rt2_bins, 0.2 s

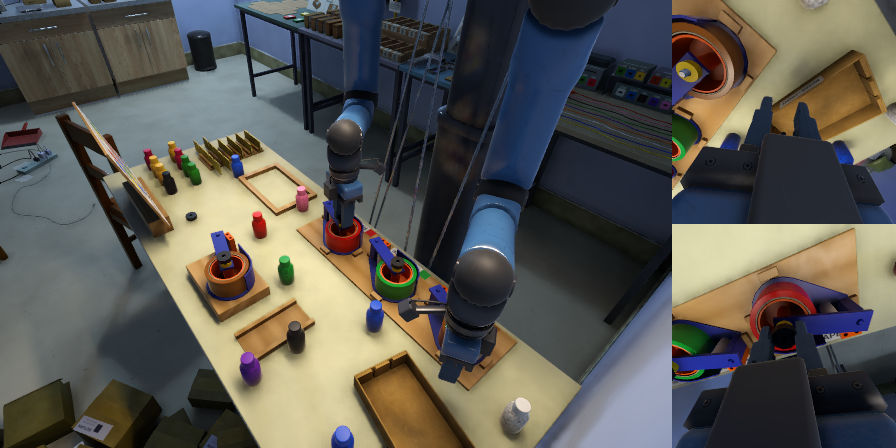R 236 -76 82, 0 0 -100, -18 -98 0, 29. L 346 345 91, 0 0 -100, 87 50 0, 29. Base. Camera 701 482 694, -47 -59 -66, -78 62 0

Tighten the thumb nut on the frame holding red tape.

0 128 128 128 128 128 49 254 128 128 128 128 128 128 175 128 128 128
